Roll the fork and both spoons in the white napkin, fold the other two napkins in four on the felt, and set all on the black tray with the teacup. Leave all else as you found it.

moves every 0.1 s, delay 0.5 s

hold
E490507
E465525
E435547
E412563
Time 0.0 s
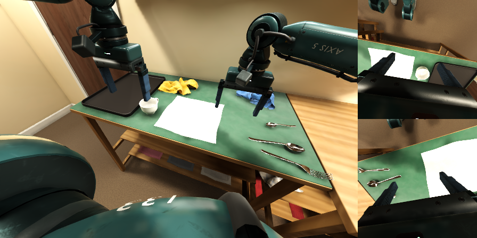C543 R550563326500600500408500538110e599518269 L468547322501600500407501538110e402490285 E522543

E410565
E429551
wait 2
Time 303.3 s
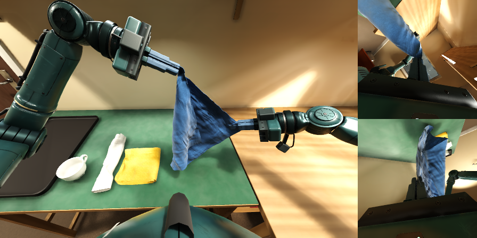C540 R549570323415543531466500406002e636542243 L502524320592539499529432567002e404555293 E500540

R508485493498494490500 L495505495489495503500
R508484493498494490500 L495506494489495503500
R507484493499494489500 L496507494489494503500
R507484493499495489500 L496507494489494503500
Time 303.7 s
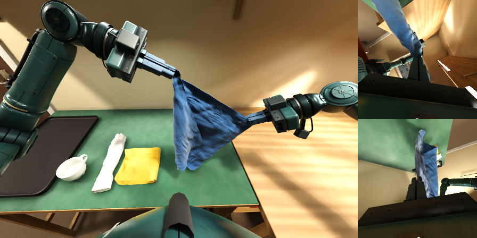C540 R553564320420557518478500402002e635540245 L499526318591541499525445580002e401554291 E500540

R506485492499495489500 L496506494490495502500
R505485492499495490500 L496506493491496502500
R503486492499496490500 L497507492492496503500
R503485491500497489500 L497507491492495504500
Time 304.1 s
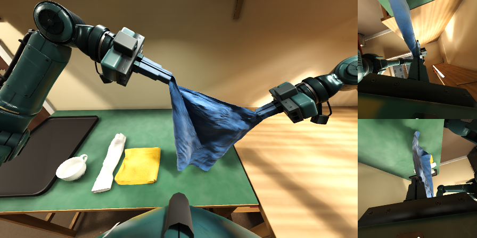C540 R557557316428569509488500401002e634537250 L497528316589546500520460590002e398553289 E500540

R503485490500497488500 L497508490492494504500
R502484488500496488500 L498508489491494504500
R501484488500497488500 L498508488491494504500e493494495
R502485488500497489500 L498508488492495504500e492493494
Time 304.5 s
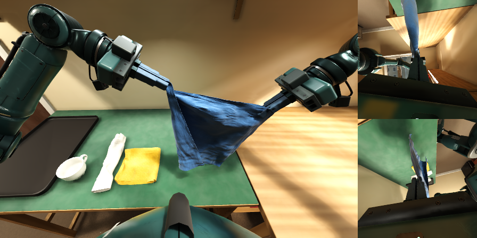C540 R559550313440580503495500400002e632534255 L496531313587549499515475596002e396552287 E500540

R501487489500497490500 L498507488492495503500e494497495
R501491492500498492500 L499505491494496502500e495498496
R501494495500499495500 L499504495496498501500e496500497
Le500501500
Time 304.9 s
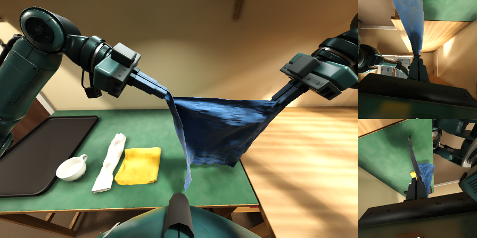C540 R560543308455589500500500400002e630529260 L495535308584554500507488599002e393550285 E500540

R500499499499500499500
hold
R500500500500500500500 L499500500
R501500500
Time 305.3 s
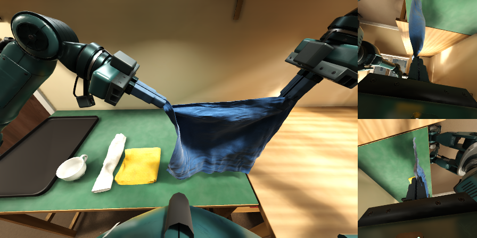C540 R560538304468595499503500400002e627525263 L494538304582557500501499600002e391549284 E500540

hold
hold
hold
hold
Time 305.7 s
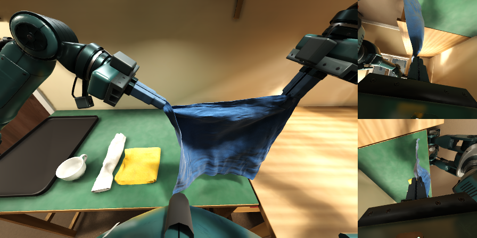C540 R560538303469595499503500400002e627525263 L494537304582557499501500600002e391549284 E500540

hold
hold
hold
hold
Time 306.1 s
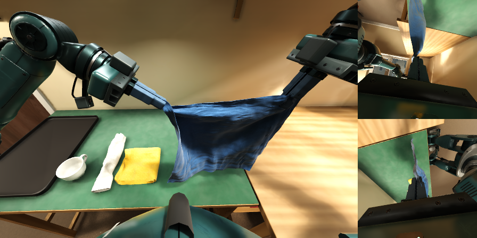C540 R560538303469595499503500400002e627525263 L494537304582557499501500600002e391549284 E500540

hold
hold
hold
hold
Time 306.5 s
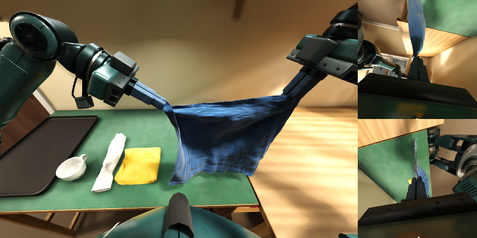C540 R560538303469595499503500400002e627525263 L494538304582557499501500600002e391549284 E500540

hold
hold
hold
hold
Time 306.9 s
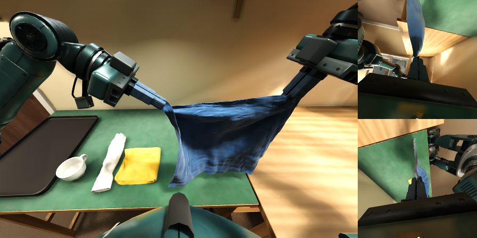C540 R560538303469595499503500400002e627525263 L494538304582557499501500600002e391549284 E500540

hold
hold
hold
hold
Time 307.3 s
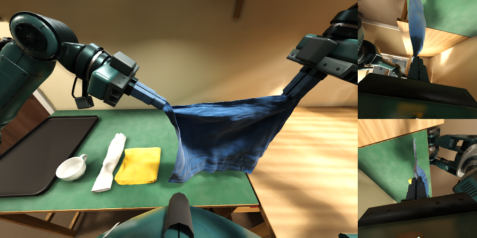C540 R560538303469595499503500400002e627525263 L494538304582557499501500600002e391549284 E500540

hold
hold
hold
hold
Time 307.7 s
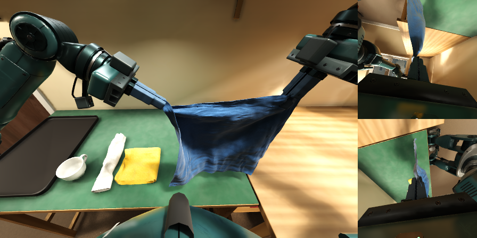C540 R560538303469595499503500400002e627525263 L494537304582557499501500600002e391549284 E500540

hold
hold
hold
hold
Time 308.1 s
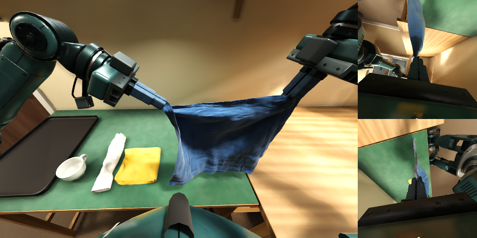C540 R560538303469595499503500400002e627525263 L494537304582557499501500600002e391549284 E500540

hold
hold
hold
hold
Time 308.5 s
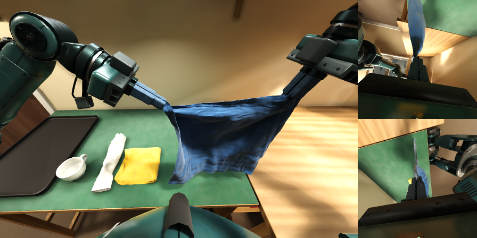C540 R560538303469595499503500400002e627525263 L494537304582557499501500600002e391549284 E500540

L500500500500500501500
L500500500501501503500
L499500500502502504500
L499500499503503504500
L499500499503504505500
R500500499 L500500500504505506500
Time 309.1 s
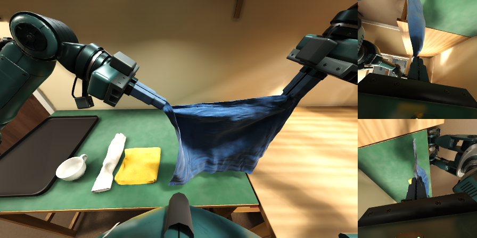C540 R560538303469595499503500400002e627525263 L494538304582558499501500600002e391549284 E500540

L500500500505505506500
L499500499506506506500
R500500499 L499500499507507507500
L499500499508507507500
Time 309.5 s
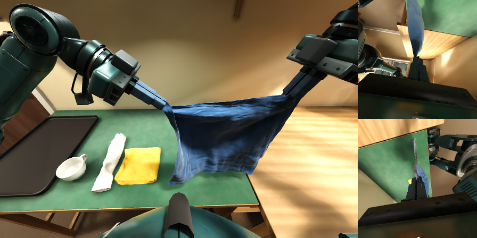C540 R560538303469595499503500400002e627525263 L494538303578563498506496600002e393547286 E500540

R501501499 L500500499509508507500
R501501499500501500500 L499501499510509506500
L499500500510510506500
R500500499500500499500 L499500499511511506500
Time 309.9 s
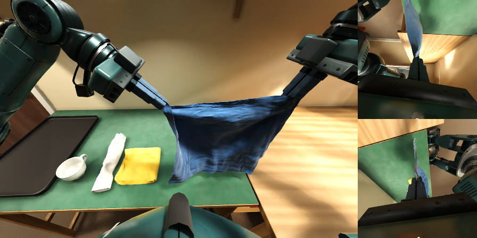C540 R560538303469595499503500400002e627525263 L494538303571570497516487598002e397544289 E500540

L499501499512512505500
R500500499 L500501499512512504500
R500500499 L500500499512512503500
R501500498 L499500498512513502500
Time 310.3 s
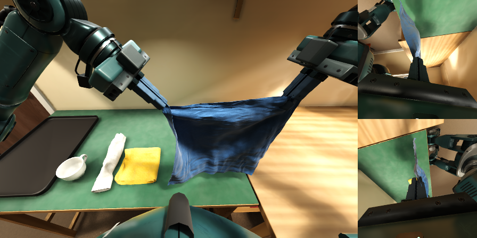C540 R560538303469595499502500400002e628525263 L494538303565576499530475592002e400541292 E500540

L499500499512514501500
R500501499500501500500 L500501499511514501500
L500501499511514500500
R500501499 L500500499511514500500
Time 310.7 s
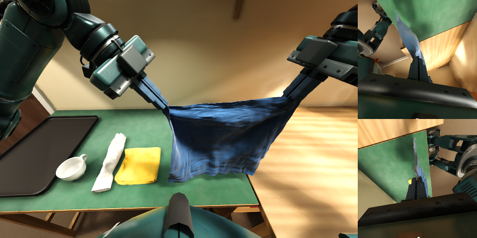C540 R560538302470595499502500400002e627525263 L494538302560580502548462579002e402539293 E500540

L500500499510514500500
R500500499500500499500 L501501498508514499500e499502499
R500501499 L500501498507514499500
R499501498 L500501499507513500500
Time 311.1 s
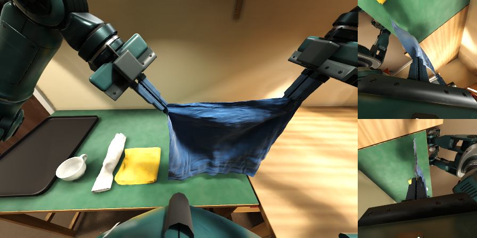C540 R561538302470595499501500400002e628525262 L494538302560580504563450559002e402541293 E500540

L500500499506512500500
R500500499 L500500499505512501500
R500501499 L500501499504513501500
R500501499 L500502499504513502500
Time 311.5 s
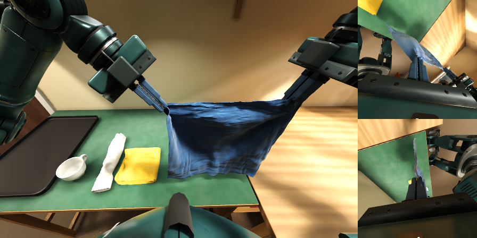C540 R561539301471596499501500400002e628525262 L494539301561579502573442537002e402542293 E500540

R500501499 L500502498504513503500
R500502498 L500501498505514503500
R501502498500501499500 L500502499505514503500
R501502498 L500502498505514504500
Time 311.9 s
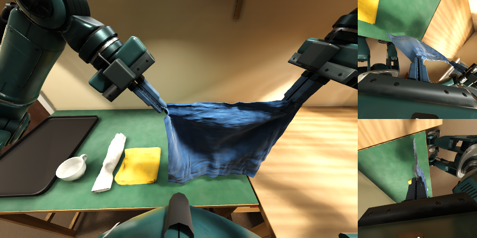C540 R560539301471596499501500400002e628525262 L494539301561579497579441517002e404544294 E500540

R500502498 L500502498505514504500
R500503498 L500502498505514504500
R500503498 L500503498506514505500e505490503
R500502498 L500503498506514505500e500485502
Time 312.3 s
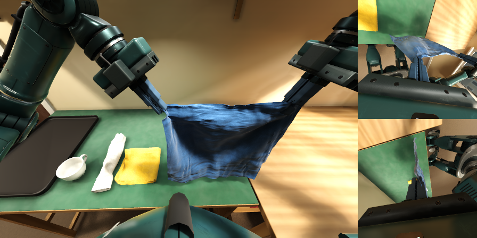C540 R561540300471596500501500400002e628525261 L494540300556582491582443496002e407544296 E500540

R500502498500500499500 L499502498506514504500e498484499
R500503498 L499502498506514504500e498485499
R500503498 L500502498506513504500
R500503498 L500503498507513504500e503490501
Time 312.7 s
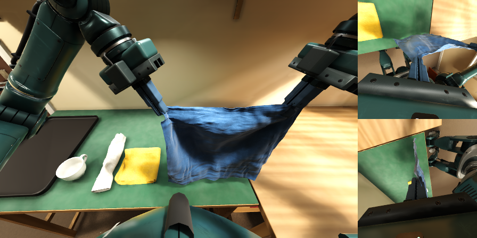C540 R561541299472596500500500400002e629526260 L494541299548587486583450474002e411542298 E500540

R500503498 L500503498507513503500e501486499
R500503498 L499502498507512503500
R500502498500501499500 L499502498507511503500
R500502498 L500503499506511503500e500490499
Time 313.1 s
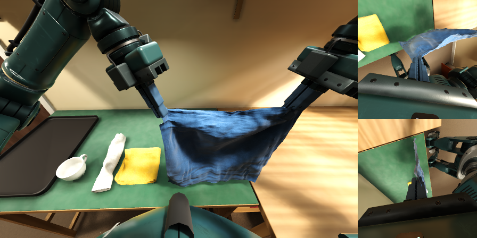C540 R561542298473596500500500400002e629526260 L494542298539591486578459452002e412535299 E500540

R500502498 L500503499506510502500e498487497
R500503498 L499502498506509502500
L500502498506509502500
R500502499 L500502499506508501500
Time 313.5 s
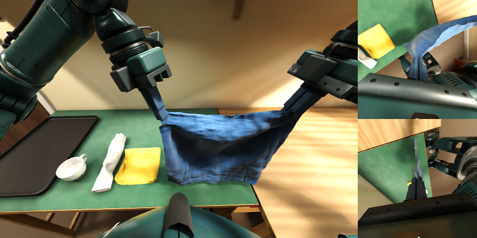C540 R560544297473596500500500400002e629527259 L494544297532594490568470433002e412532299 E500540

R500502498 L500502499505507501500
L499501499504507501500
R500501499500500499500 L500501499504506501500
R500502499 L500501499503504501500
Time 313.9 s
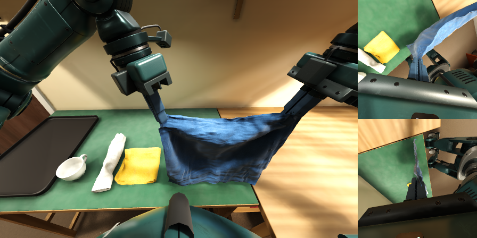C540 R560544297473596500500500400002e630527259 L494544297528596494559477423002e413528298 E500540

L500501499503503501500
L500501499502502500500e498498499
L500501500501502500500e498498499
hold
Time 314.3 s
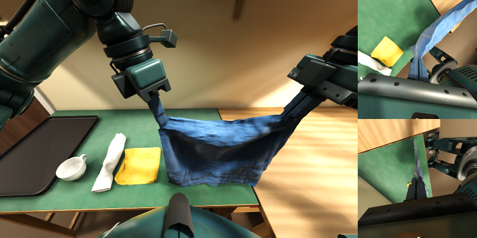C540 R561545296474597500499500400002e630527259 L494545296526596498551484416002e413528298 E500540

hold
hold
hold
R500500499 L499499499
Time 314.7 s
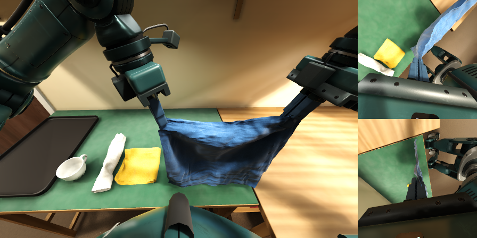C540 R560546296474597500499500400002e630527258 L494546296526597500548487413002e413528298 E500540

R501501498 L498498498
R502501498 L496497498
R502501498 L495496497
R502501497 L495495497
R502502497 L495496497
R502502497 L496497498
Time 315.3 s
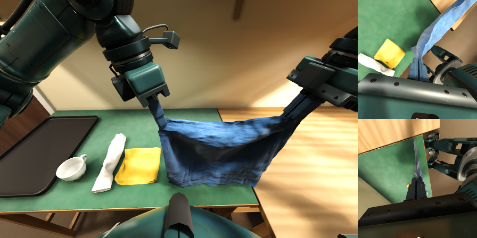C540 R561546295474597500499500400002e630528258 L493545296526597500548487413002e413527298 E500540

R501502498 L497498499
R501504500 L498500500
R501506502 L499504502
R500509504501500500500 L500508504501499500500
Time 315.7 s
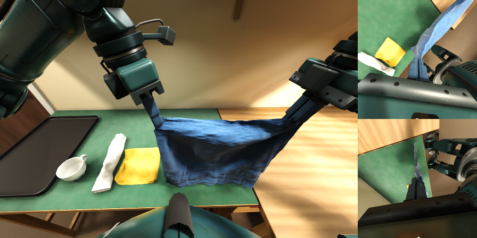C540 R562546294474597500499500400002e631528257 L491544295526597500548487413002e411527297 E500540

R500511506502500500500 L500511506
R500513508502501500500 L500514508502499500500
R500515510502501500500 L500516509502499500500
R500517511502500500500 L500517510502498500500
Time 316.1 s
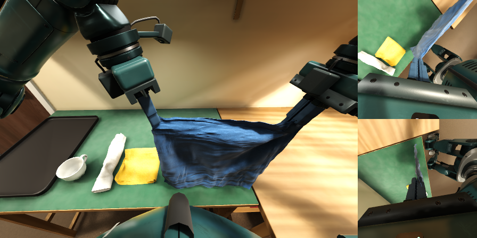C540 R562548294474597500500500400002e631529256 L490544295526597500548487413002e410527297 E500540

R500517511502500500500 L500518512502498500500
R500516511503501500500 L500517512502498500500
R500517512503501500500 L499517512502498500500
R500516514503501500500 L499517514503498500500
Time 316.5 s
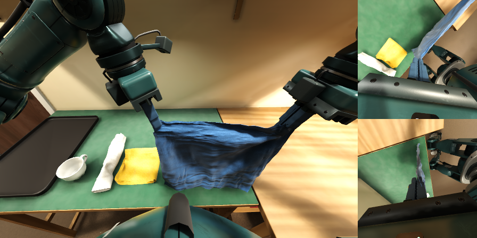C540 R562554298474597503499503400002e632531255 L490550298526597503549489414002e409531297 E500540

R500516516503501500500 L500517516503497500500
R500517519503501500500 L500517519503496500500
R500517522503501500500 L499517522503496500500e497507499
R500518524504501500500 L499517524503496499500e497506499
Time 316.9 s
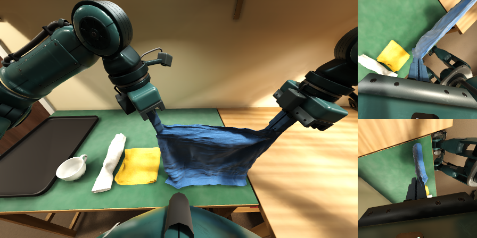C540 R562562303474596507498506400002e632533255 L490557303526596506552491415002e408535297 E500540

R500518524504501500500e497502507 L500518525503495499500
R500517525504501500500 L500518526503495499500
R500517525504501500500 L500517525503495500500
R501518524504501500500 L499518524503495500500
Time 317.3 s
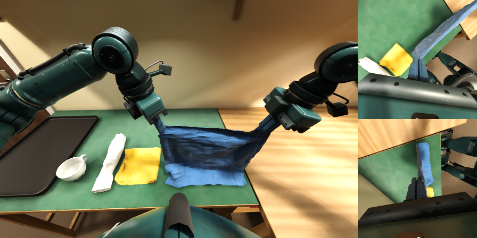C540 R562569311474596511496510401002e631536258 L490565312525596511556495418002e407539296 E500540

R501517523505501500500 L499517523503495499500
R500517522504501500500 L499517521503496499500
R500517521504501500500 L499517520504496500500
R500518520504501500500 L500518520504496500500
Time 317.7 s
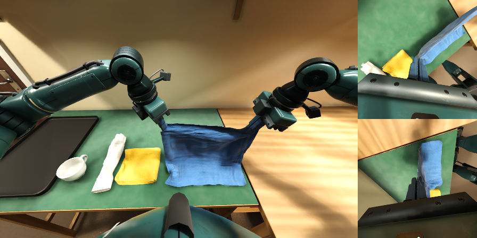C540 R562577322474595517495516401002e630537262 L490573323526595517562497422002e407543296 E500540

R500519519504501500500 L500518520504496499500
R500518519505501500500 L500518519503496499500
R500518519505502499500 L500518519503496499500
R501516519504502499500 L500516519504497499500
